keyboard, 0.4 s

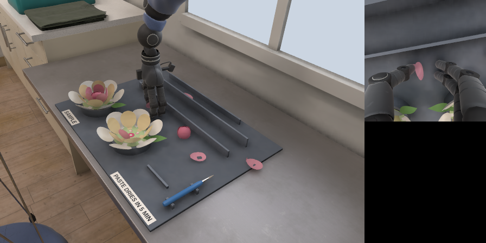R -90 602 896, 0 100 0, 40 0 -92, 48, tips 0 -36 177, 15 34 179, -15 34 179. Base. Camera 634, 2 60 80, 100 -3 0

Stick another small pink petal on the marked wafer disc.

> a3 f1 w7 x7 thumb 0 2 0 index 0 -3 0 middle 0 -3 0
